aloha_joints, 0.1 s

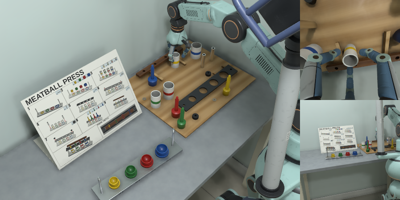R joints -4 52 51 -1 67 -55, 645 52 73, 0 0 -100, 50 86 0, 54, tips 0 -35 147, 30 18 147, -31 18 147. Torso joints 239. Base. Camera -393 835 1128, 59 -36 -73, -53 -85 0
[-0.078, 0.914, 0.896, -0.013, 1.169, -0.960, 0.38, 0.000, -0.035, 0.147, 0.030, 0.018, 0.147, -0.031, 0.018, 0.147, 0.239, 0.000, 0.000, 0.000]

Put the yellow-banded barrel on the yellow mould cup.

[-0.078, 0.913, 0.896, -0.013, 1.169, -0.960, 0.37, 0.000, -0.033, 0.147, 0.028, 0.016, 0.147, -0.029, 0.017, 0.147, 0.239, 0.000, 0.000, 0.000]
